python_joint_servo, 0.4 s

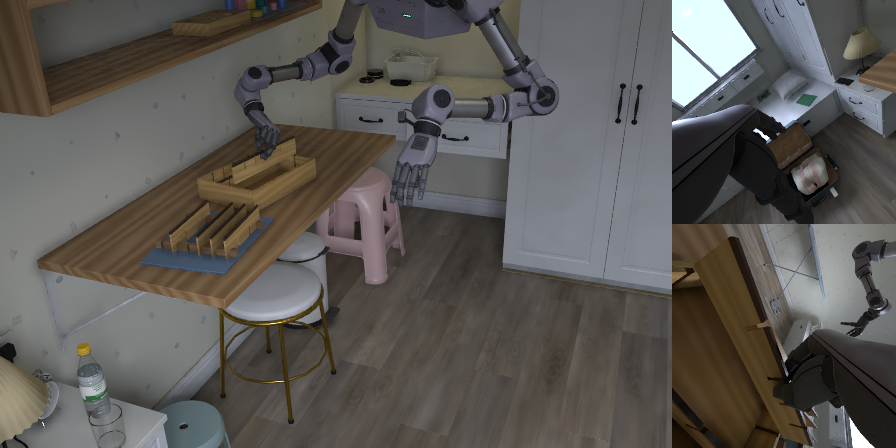R joints -7 34 99 81 -84 -133, 378 -310 1005, 49 29 -82, -55 83 -3, 0, tips 16 41 124, 21 55 125, 5 53 124, -11 40 61, -27 36 54. L joints -34 20 134 -10 -69 49, 306 367 1100, 7 -2 -100, -86 -51 -5, 96, tips 15 12 123, 26 -105 124, 5 -106 125, -16 -106 122, -40 -102 103. Torso joints 707. Base. Camera 1187 1591 1757, -44 -78 -44, -86 51 -4
right.servo_j([-0.115, 0.594, 1.732, 1.411, -1.461, -2.318])
right.gripper.move(0.000)
right.move_thumb(0.016, 0.041, 0.124)
right.move_index(0.021, 0.055, 0.125)
right.move_middle(0.005, 0.053, 0.124)
right.move_ring(-0.011, 0.040, 0.061)
right.move_little(-0.027, 0.036, 0.054)
left.servo_j([-0.598, 0.355, 2.346, -0.182, -1.196, 0.863])
left.gripper.move(0.096)
left.move_thumb(0.015, 0.012, 0.123)
left.move_index(0.026, -0.105, 0.124)
left.move_middle(0.005, -0.106, 0.125)
left.move_ring(-0.016, -0.106, 0.122)
left.move_little(-0.040, -0.102, 0.103)
torso.move(0.707)
base.move(0.000, 0.000, 0.000)

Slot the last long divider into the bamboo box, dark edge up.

right.servo_j([-0.099, 0.569, 1.703, 1.378, -1.477, -2.340])
right.move_thumb(0.021, 0.072, 0.108)
right.move_index(0.020, 0.037, 0.117)
right.move_middle(0.005, 0.038, 0.116)
left.servo_j([-0.598, 0.357, 2.346, -0.181, -1.196, 0.865])
